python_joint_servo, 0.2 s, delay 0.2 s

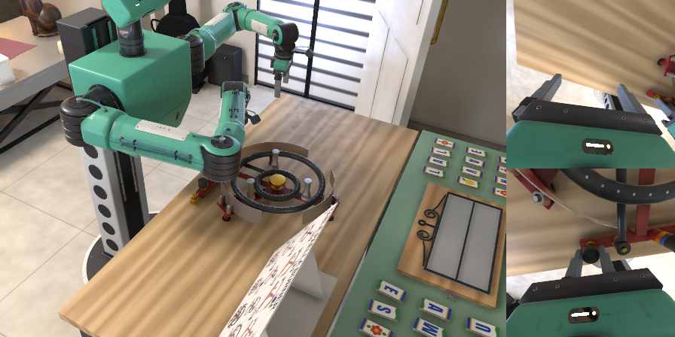R joints 87 -8 -94 110 85 -89 118, 312 158 71, 2 -1 -100, 0 -100 1, 31. L joints 90 98 -78 133 -81 99 -134, 343 457 173, 0 0 -100, 18 -98 0, 110. Torso joints 556. Base. Camera 968 -973 1006, -36 70 -62, 88 48 3
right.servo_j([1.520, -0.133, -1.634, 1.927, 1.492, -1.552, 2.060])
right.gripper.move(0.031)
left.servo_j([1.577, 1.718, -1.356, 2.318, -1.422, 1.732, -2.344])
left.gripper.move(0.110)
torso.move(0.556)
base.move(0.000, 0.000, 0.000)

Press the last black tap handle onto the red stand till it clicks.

right.servo_j([1.508, -0.133, -1.649, 1.926, 1.476, -1.543, 2.060])
right.gripper.move(0.021)
